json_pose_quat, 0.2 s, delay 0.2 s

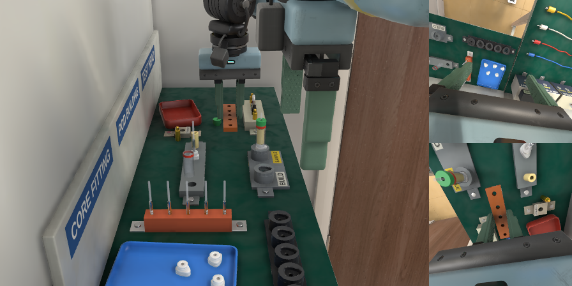R 521 -338 861, -1 0 -100, 100 -1 -1, 25. L 469 71 1022, 0 0 -100, 0 100 0, 110. Base. Camera 553 461 1206, 0 -89 -46, -100 1 -1
{"right": {"position": [0.521, -0.338, 0.861], "rotation": [0.004, -0.709, -0.705, 0.001], "gripper": 0.025}, "left": {"position": [0.469, 0.071, 1.022], "rotation": [0.000, 0.000, -1.000, 0.000], "gripper": 0.110}, "base": [0.000, 0.000, 0.000]}

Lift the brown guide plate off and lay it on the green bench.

{"right": {"position": [0.522, -0.337, 0.818], "rotation": [0.003, -0.710, -0.705, -0.001], "gripper": 0.019}}
